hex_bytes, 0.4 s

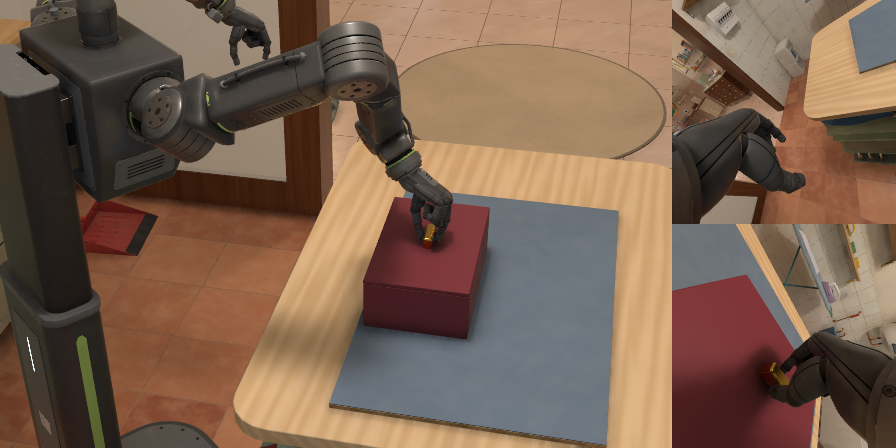R 145 1059 1600, -7 95 -30, 97 0 -23, 8, tips 13 24 105, 13 51 106, 6 38 53, -8 34 48, -18 34 43. L -189 952 2102, 0 100 0, -91 0 -41, 32, tips 13 -8 104, 12 -70 106, 5 -37 62, -9 -34 55, -18 -33 50. Base. Camera 1180, -1 54 84, 100 2 0

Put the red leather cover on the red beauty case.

800800800800800800C587FD7BB8017F287D8028007FA81E8017F282A7FC7F2832800800800800800800996800800800800800800800800800800800800800800800800800800
